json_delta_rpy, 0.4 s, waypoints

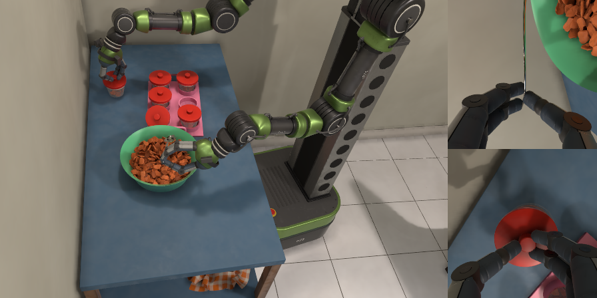R 762 -260 876, -2 -17 -99, -86 -49 10, 10, tips 0 -10 143, 12 19 146, -12 15 146. L 696 239 959, 95 -26 -18, -5 43 -90, 0, tips 0 9 144, 12 -5 146, -12 -5 146. Base. Camera 886 945 1839, -31 -59 -75, -93 35 11

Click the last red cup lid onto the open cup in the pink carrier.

{"right": {"position": {"x": -1.2, "y": -6.5, "z": -7.2}, "rotation": {"roll": -0.1, "pitch": 0.0, "yaw": 0.0}, "grip": 0.00, "thumb": {"thumb_x": 0.0, "thumb_y": 16.2, "thumb_z": -8.1}, "index": {"index_x": 0.0, "index_y": -16.2, "index_z": -6.3}, "middle": {"middle_x": 0.0, "middle_y": -14.2, "middle_z": -6.2}}, "left": {"position": {"x": 0.0, "y": 0.4, "z": 0.0}, "rotation": {"roll": -0.1, "pitch": 0.0, "yaw": 0.0}, "thumb": {"thumb_x": 0.0, "thumb_y": -24.2, "thumb_z": -13.7}, "index": {"index_x": 0.0, "index_y": 21.1, "index_z": -12.1}, "middle": {"middle_x": 0.0, "middle_y": 23.7, "middle_z": -14.7}}}
